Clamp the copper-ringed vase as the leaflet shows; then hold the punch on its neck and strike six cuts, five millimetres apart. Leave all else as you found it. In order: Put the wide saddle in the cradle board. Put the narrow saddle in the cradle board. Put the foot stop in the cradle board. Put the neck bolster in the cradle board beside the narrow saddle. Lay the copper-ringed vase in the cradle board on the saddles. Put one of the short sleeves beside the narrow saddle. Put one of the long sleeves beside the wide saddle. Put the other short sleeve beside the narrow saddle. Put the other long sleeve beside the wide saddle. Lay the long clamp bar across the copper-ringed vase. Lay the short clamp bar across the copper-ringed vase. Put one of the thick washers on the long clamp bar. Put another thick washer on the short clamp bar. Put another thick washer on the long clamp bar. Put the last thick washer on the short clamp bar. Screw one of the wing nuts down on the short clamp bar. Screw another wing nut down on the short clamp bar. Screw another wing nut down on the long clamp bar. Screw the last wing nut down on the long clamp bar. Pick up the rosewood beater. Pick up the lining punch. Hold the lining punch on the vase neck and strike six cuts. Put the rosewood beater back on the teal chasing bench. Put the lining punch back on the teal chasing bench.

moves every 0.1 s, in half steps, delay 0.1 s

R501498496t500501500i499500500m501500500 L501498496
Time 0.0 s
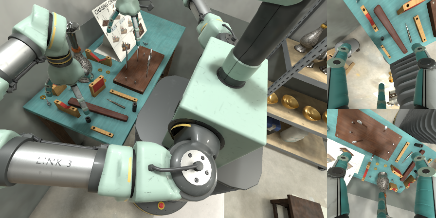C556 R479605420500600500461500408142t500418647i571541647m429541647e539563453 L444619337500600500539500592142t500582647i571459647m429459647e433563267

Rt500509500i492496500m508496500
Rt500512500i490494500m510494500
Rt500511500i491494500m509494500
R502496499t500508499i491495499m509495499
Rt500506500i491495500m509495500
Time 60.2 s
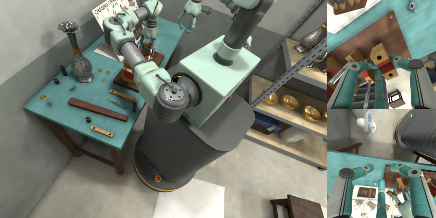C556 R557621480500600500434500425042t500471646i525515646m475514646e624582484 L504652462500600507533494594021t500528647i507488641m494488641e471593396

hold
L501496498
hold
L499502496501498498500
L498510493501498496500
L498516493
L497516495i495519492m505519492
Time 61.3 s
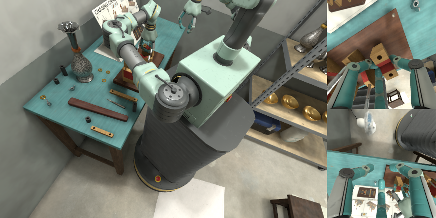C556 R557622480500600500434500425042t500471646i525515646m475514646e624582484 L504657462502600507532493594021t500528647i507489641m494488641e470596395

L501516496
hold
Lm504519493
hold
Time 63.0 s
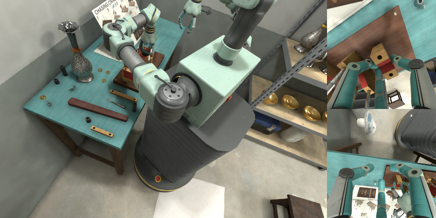C556 R557622480500600500434500425042t500471646i525515646m475514646e624582484 L504660462502600507532493594023t500530647i507488642m494488641e470598395

Lt500503499i504499500m497499500
Lt500507499i513495502m486495502
Lt500508500i518494504m481494504
Lt500503500i516496504m482496504
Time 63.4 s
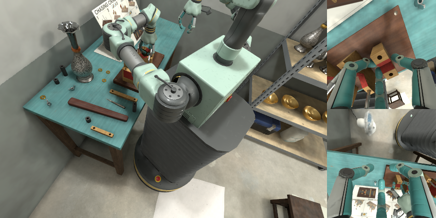C556 R557622480500600500434500425042t500471646i525515646m475514646e624582484 L504660462502600507532493594036t500536647i515485643m486485643e470598395

Lt500498500i511498503
Li506500502m494500502
Li504500501m497500501
Lm498500501
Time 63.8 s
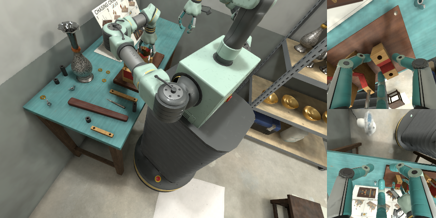C556 R557622480500600500434500425042t500471646i525515646m475514646e624582484 L504660462502600507532493594054t500536647i529483647m471483646e470598395

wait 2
L501476498m499500500
L501452498
L501418498
R497496495t500495500i504502500m496503500 L499398496
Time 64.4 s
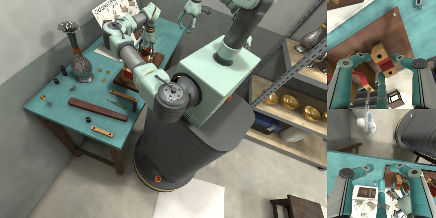C556 R557622480500600500434500425042t500471646i525515646m475514646e624582484 L504657462502600507532492594055t500536647i530483647m469482647e470596395

R481498486497500503500t500487500i511506500m488507500 L498380493498500501500
R459498476495500505500t500479500i517510500m482511500 L494374486
R429500464489502509500t500475500i522513500m478513500 L482378466
R405500453487504511500t500475500i524514500m476514500 L468392443498500499500e467436460
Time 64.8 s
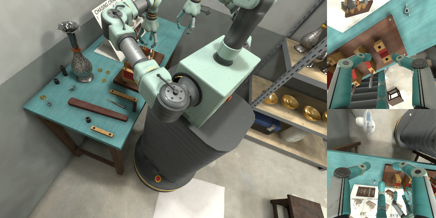C556 R555622479499600499434498425064t500459647i534520647m466520647e622583485 L503639461501600507532493594055t500536647i530483647m469482647e470583395

R388502447484504514500t500479500i519511500m480511500 L450418418498500499500
R379502442483504516500t500487500 L440442403
R378500440483504516500 L434460391496500501500
R378500440483504516500 L433468388
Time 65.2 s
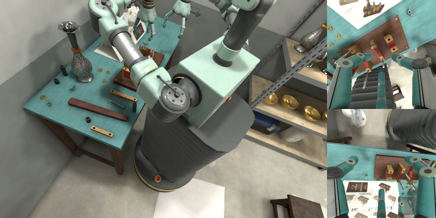C556 R537622471492599491433487427120t500431647i559534647m441534647e607586488 L496624450501600506532494594055t500536647i530483647m469482647e462574385

R380502440483504516500 L434470386
R380504440483504518500 L434472386
R380504440483504518500 L434472386496500501500
R380502440483504518500 L433472388e447490398
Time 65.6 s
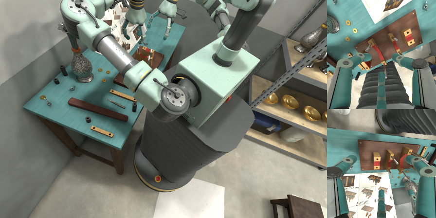C556 R516623461482597481433474431124t500430647i560535647m439535647e590591489 L485619432501600505532495594055t500536647i530483647m469482647e449570369

R379502442485504519500 L433472388
R379502442485504519500 L433472388
R378504440485504519500 L432470386496500499500
R378502440485504519500 L432470386
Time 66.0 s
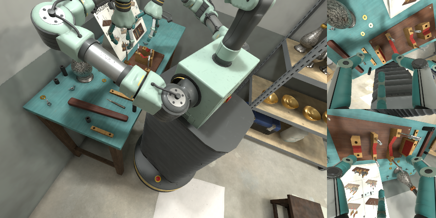C556 R495624451472592473434461435124t500430647i560535647m439535647e573597486 L473615413500600503533497595055t500536647i530483647m469482647e440568350

R380502440485504519500 L434472386496500501500
R379502442485504519500 L435472389
R379502442485504519500 L438472394
R381504443485504519500 L442474401498500501500
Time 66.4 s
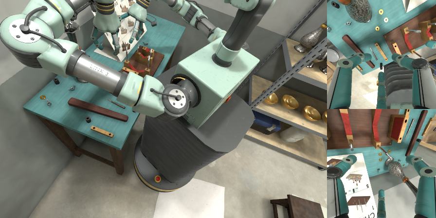C556 R474624441463586465438449441124t500430647i560535647m439535647e557602480 L461610394500600502533498595055t500536647i530483647m469482647e436566329

R381504443485504519500 L452478418
R381504443485504519500 L465482439
R383512443483504518500 L481488464
R392528448482506520500 L492494483498500499500
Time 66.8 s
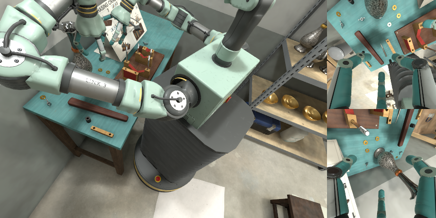C556 R453625431454578458442438447124t500430647i560535647m439535647e543607470 L452607379500600501533499595055t500535647i530483647m469482647e436565313

R421558462484506521500
R454584479484506521500
R483590493487504517500
R497574497490502514500
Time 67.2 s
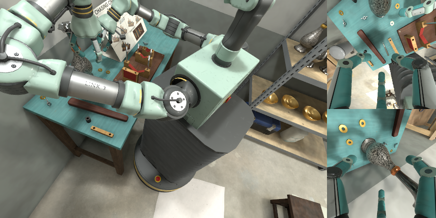C556 R437633424445569452448427455124t500430647i560535647m439535647e535617461 L450607377501600501533499595055t500536647i530483647m469482647e436565311

R502544499
hold
hold
R504498501
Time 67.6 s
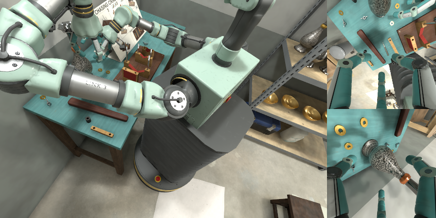C556 R436643423441563450452422459124t500430647i560535647m439535647e538627459 L451606377500600500533499595055t500536647i530483647m469482647e436565311

R504498501
hold
hold
R504496499 L506496502
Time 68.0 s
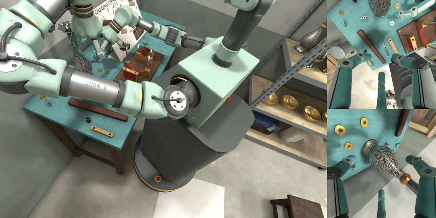C556 R436643424441563450452422459124t500430647i560535647m439535647e538627459 L451606377500600500533499595055t500536647i530483647m469482647e436565311

R506496500 L508496502
hold
L506498502
hold
hold
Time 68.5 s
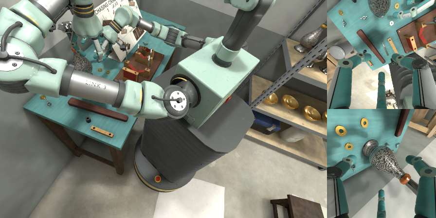C556 R436643424441563450452423459124t500430647i560535647m439535647e538627460 L451606378500600500533499595055t500536647i530483647m469482647e436565311

hold
R491508489
R479522478499502502500
R466536466
R461542462
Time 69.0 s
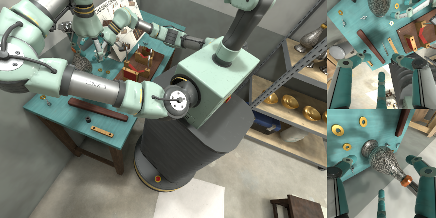C556 R434645421440563450452422459124t500430647i560535647m439535647e537628458 L451606378500600500533499595055t500536647i530483647m469482647e436565311

R459542462
R461542462
R464538465
R469534469
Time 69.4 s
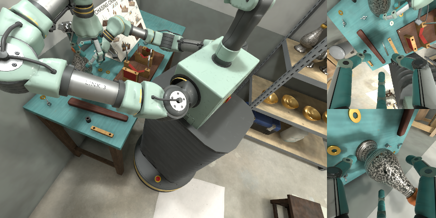C556 R426653415440563450452422460124t500430647i560535647m439535647e531630451 L451606378500600500533499595055t500536647i530483647m469482647e436565311

R475526477
R484520483
R492516485
hold
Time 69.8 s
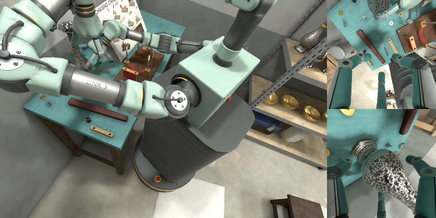C556 R422656413439562451453422459124t500430647i560535647m439535647e527630445 L452606378500600500533500594055t500536647i530483647m469482647e436565311

L497500497500500500500
hold
Rt500506500i497498500m503498500
Rt500513500i490494500m510494500
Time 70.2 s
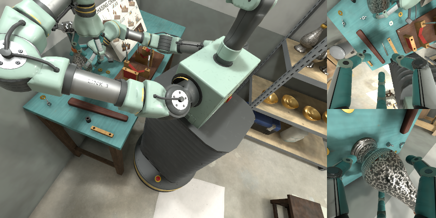C556 R422656413439562451453422459124t500430647i560535647m439535647e527630444 L452606378500600500533500594055t500536647i530483647m469482647e436565311

hold
Rt500508500i490494500m510494500
Ri490494500m510494500
Rt500503500i501501500m508495500
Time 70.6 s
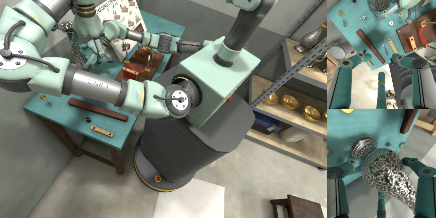C556 R422656413439562451453422459099t500443647i551529647m450528647e527630444 L452606378500600500533500595055t500536647i530483647m469482647e436565311

Rt500492500m504498500
Rt500499500i494496500m505498500
Rt500512499i480488498m517491497
Rt500525498i468481494m528484493
Rt500524497i466480492m531482491
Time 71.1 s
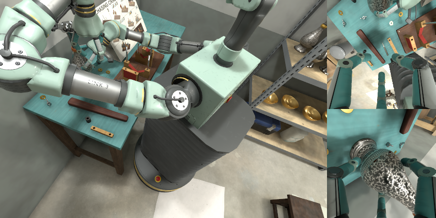C556 R422656413439562451453422459093t500443647i549528647m457525647e527630444 L452606378500600500533500595055t500536647i530483647m469482647e436565311

Rm531483491
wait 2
Rt500512499i482490498m516492497
Rt500500501i500500501m500500501
Rt500499500i501501500m499501500
Rt500498500i502501500m498501500
Rt500497500i503501500m497502500
Rt500493500i506504500m490506500
Rt500486500i512507500m484510500
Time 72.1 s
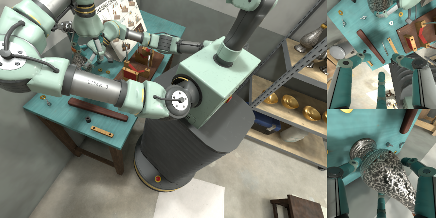C556 R422656413439562451453422459098t500440647i551529647m454526647e527630444 L452606378500600500533500595055t500536647i530483647m469482647e436565311

Rt500490500i509505500
hold
Rm498502500
Rt500501500
hold
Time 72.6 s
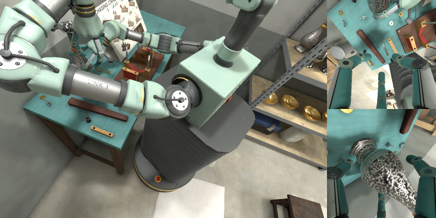C556 R422656413439562451453422459125t500429647i561535647m439535647e527630444 L452606378500600500533500595055t500536647i530483647m469482647e436565311

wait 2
R512502495
R524490504
R540472521
R554456546
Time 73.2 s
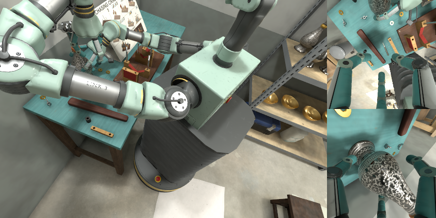C556 R423656411440563450452422459124t500430647i561535647m439535647e527630445 L451606377500600501532499595055t500535647i530483647m469482647e436565311

R562436552
R565436549
R555446536500498500500
R539460523
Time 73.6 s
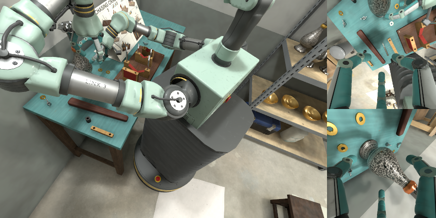C556 R433647421440563451452422460124t500430647i561535647m439535647e535629455 L451606378500600500533500595055t500536647i530483647m469482647e436565311

R522476512
hold
R505496504
hold
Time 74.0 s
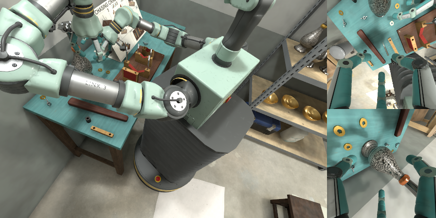C556 R436643423440563450452422459124t500430647i561535647m439535647e538627460 L451606377500600500533499595055t500536647i530483647m469482647e436565311

hold
R492510492
R480524482
R467538470
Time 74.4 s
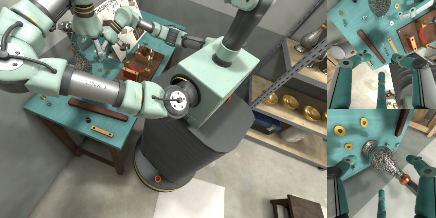C556 R435644423440563450452422459124t500430647i561535647m439535647e538627459 L451606378500600500533500595055t500536647i530483647m469482647e436565311

R462544465
R460544464
R464542465
R467536468
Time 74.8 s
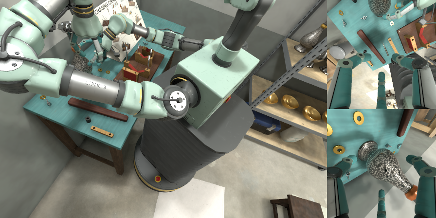C556 R429651417441563450452422459124t500430647i561535647m439535647e533629453 L451606377500600500533500595055t500536647i530483647m469482647e436565311

R471532471
R477526477
R484520483
R492510490
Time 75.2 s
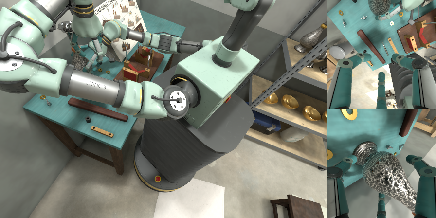C556 R423657413440563450452422459124t500430647i561535647m439535647e529631446 L451606378500600500533500595055t500536647i530483647m469482647e436565311

R496510491499500498500
hold
R501508488
L499498498
